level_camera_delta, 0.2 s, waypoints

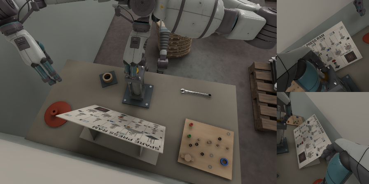R -390 485 349, 0 100 0, 47 0 -88, 87, tips 21 4 153, 34 111 155, 10 111 155. L -49 532 371, 0 100 -3, 23 2 97, 26, tips 21 -35 153, 34 -81 154, 9 -82 154. Base. Camera 789, -5 90 44, 100 6 0

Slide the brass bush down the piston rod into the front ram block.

R500500500500500500499t500500500i500500500m500501500 L500501500500500500499t500501500i500499500m500499500 B500500500
